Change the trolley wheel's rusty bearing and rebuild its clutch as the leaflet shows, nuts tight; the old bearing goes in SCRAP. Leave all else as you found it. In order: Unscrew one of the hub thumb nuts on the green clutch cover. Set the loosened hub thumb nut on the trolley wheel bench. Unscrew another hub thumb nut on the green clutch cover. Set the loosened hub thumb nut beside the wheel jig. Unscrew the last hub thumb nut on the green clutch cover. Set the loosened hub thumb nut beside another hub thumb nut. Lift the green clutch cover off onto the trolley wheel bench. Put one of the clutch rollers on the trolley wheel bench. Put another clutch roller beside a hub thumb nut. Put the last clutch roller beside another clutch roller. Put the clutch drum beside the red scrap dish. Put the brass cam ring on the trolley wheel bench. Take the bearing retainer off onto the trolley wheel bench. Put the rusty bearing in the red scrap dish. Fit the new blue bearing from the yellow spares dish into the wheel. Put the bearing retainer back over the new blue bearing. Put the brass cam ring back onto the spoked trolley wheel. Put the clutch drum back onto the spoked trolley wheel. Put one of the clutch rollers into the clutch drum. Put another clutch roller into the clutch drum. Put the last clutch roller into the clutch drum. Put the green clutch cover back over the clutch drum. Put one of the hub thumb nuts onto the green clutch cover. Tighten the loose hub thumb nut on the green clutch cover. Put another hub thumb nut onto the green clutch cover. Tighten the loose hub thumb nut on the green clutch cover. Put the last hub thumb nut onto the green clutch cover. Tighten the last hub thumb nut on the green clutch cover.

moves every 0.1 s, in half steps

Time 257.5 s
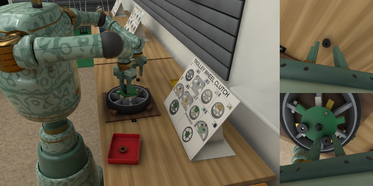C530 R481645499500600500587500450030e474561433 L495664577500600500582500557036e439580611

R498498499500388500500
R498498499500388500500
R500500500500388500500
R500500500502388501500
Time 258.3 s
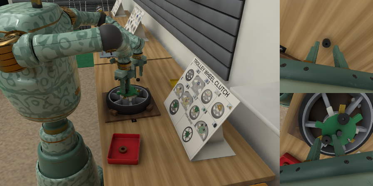C530 R481644499500600500540500591030e473556435 L495664577500600500582500557036e439580611

R500498500500388500500
R500500500500388500500
R500500500500388500500
R498498499502396501500
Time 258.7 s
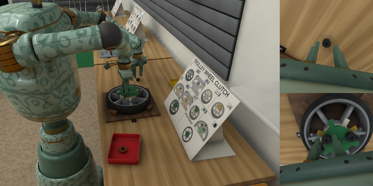C530 R481644499500600500460500592030e473555436 L495664577500600500582500557036e439580611

R498498499502434501500
R500500500501476498500
R500500500
R500498500500502500470
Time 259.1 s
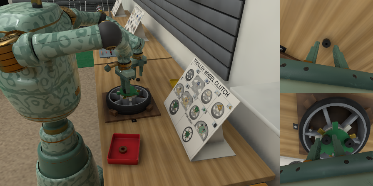C530 R481645499500600500443500582030e473554436 L495664577500600500582500557036e439580611

hold
hold
hold
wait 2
R498500499500546500500
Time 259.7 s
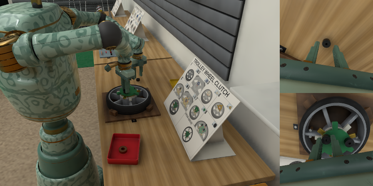C530 R481644499500600500446500584023e473554436 L495664577500600500582500557036e439580611

R498500499500592500500
R498500499499610502500
R498500499499612502500
R498500499499612502500
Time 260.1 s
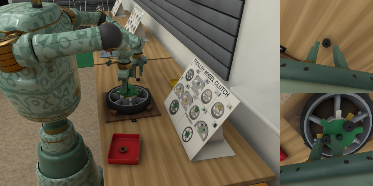C530 R481644499500600501524499597023e473555435 L495664577500600500582500557036e439580611

R498500499497612501500
R498500499497614501500
R498500499499612502500
R500500500499612502500
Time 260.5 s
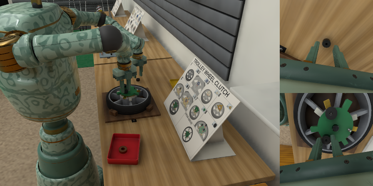C530 R481644499500600500588500547023e474557435 L495664577500600500582500557036e439580611

R500500500499612502500
R500500500499612502500
R500500500500612500500
R500500500500612500500
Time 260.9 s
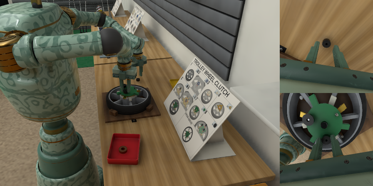C530 R480644499500600500594500466023e474559434 L495664577500600500582500557036e439580611

R500500500500612500500
R500500500499612502500e503524488
R500500500499612502500
R500500500500614500500
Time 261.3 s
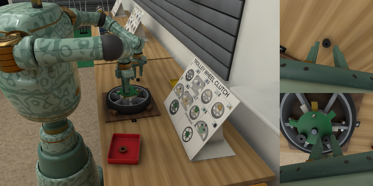C530 R480644499500600500537500407023e474563432 L495664577500600500582500557036e439580611

R501500498500612500500
R501500498500610500500
R501500498500612500500
R501502498497612501500
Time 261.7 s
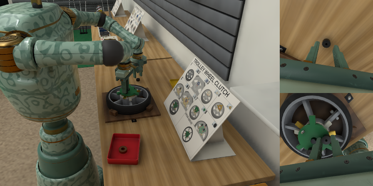C530 R480644499500600500457500410023e475567430 L495664577500600500582500557036e439580611

R501502498497614501500
R501502498499614502500
R501502498499612502500
R501502496499612502500
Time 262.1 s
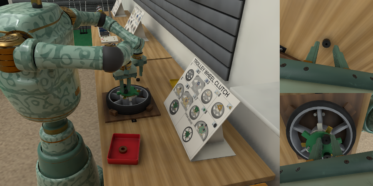C530 R481644499500600500404500472023e474572429 L495664577500600500582500557036e439580611

R500502496497606501510
R499502497497566501507
R499502497499524502500
hold
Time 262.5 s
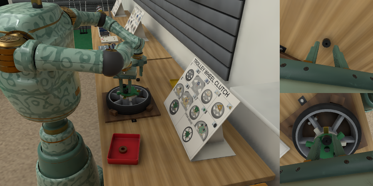C530 R481645499500600500401500512030e474575428 L495664577500600500582500557036e439580611

R500498500500492500500
R500498500501452498500
R498498499501410498500
R497500501500390500500
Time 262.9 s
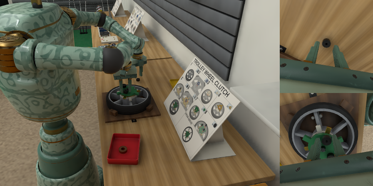C530 R481645499500600500405500468030e474573428 L495664577500600500582500557036e439580611

R499498502500388500500
R500498500502388501500
R498498499502388501500
R498500499500388500500
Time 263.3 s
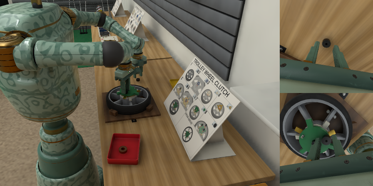C530 R481645499500600500460500408030e474568430 L495664577500600500582500557036e439580611

R498500499501388498500
R500498500501388498500
R500498500500388500500
R500498500502388501500
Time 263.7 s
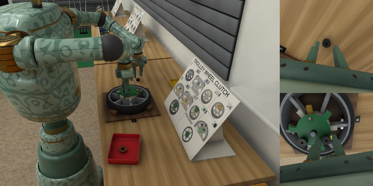C530 R481645499500600500541500409030e474564432 L495664577500600500582500557036e439580611

R498498499502388501500
R498498499501388498500
R500500500501388498500
R500500500500388500500
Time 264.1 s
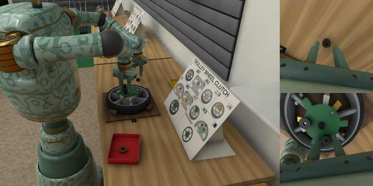C530 R481645499500600500595500470030e474560433 L495664577500600500582500557036e439580611

R500498500502388501500
R498498499502388501500
R498500499501388498500
R500498500501390498500
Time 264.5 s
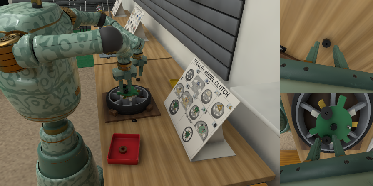C530 R481645499500600500586500551030e474558434 L495664577500600500582500557036e439580611

R500498500500390500500
R500500500500388500500
R500500500500388500500
R498498499502388501500
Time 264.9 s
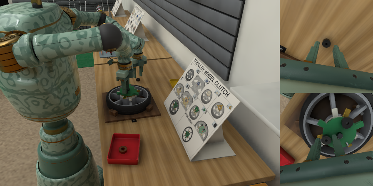C530 R481645499500600500521500598030e473556436 L495664577500600500582500557036e439580611

R498498499503388499500
R498500499501388498500
R500500500500396500500
R499498502500434500500
